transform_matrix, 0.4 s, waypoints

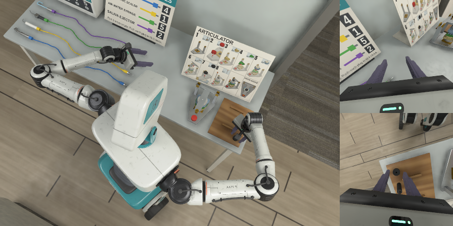R 491 -235 53, 0 0 -100, 8 100 0, 48. L 416 385 127, 73 -22 -64, -29 -96 0, 68. Base. Camera -90 -255 1426, 28 24 -93, 74 -67 5
right matrix: -0.997 0.079 -0.004 0.491 0.079 0.997 0.001 -0.235 0.005 0.001 -1.000 0.053; gripper: 0.048
left matrix: 0.614 -0.289 0.734 0.416 -0.185 -0.957 -0.223 0.385 0.767 0.001 -0.641 0.127; gripper: 0.068
base: 0.000 0.000 0.000

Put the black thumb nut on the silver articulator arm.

right matrix: -0.909 0.418 0.002 0.492 0.418 0.909 -0.003 -0.234 -0.003 -0.002 -1.000 0.036
left matrix: 0.614 -0.289 0.734 0.416 -0.185 -0.957 -0.222 0.385 0.767 0.001 -0.641 0.127
